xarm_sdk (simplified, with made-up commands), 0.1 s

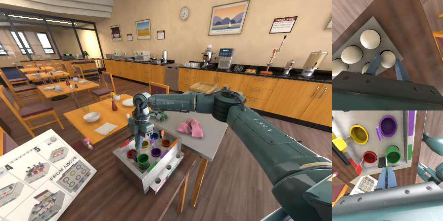R 494 -31 200, -14 22 -97, -84 -54 0, 3. L 352 696 45, 1 0 -100, 96 -28 1, 42. Base. Camera 115 -30 583, 82 -29 -49, -33 -94 0
right.set_servo_cartesian([493.7, -31.2, 199.9, 179.8, 15.2, -57.2])
right.set_gripper_position(26)
left.set_servo_cartesian([352.4, 696.4, 44.9, 179.7, -0.2, 73.6])
left.set_gripper_position(323)
base.move(0.0, 0.0, 0.0)

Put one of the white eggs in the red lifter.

right.set_servo_cartesian([493.6, -31.0, 197.3, 179.8, 15.2, -57.3])
right.set_gripper_position(0)
left.set_servo_cartesian([352.3, 696.5, 44.9, 179.6, -0.2, 73.7])
left.set_gripper_position(308)
base.move(0.0, 0.1, 0.0)
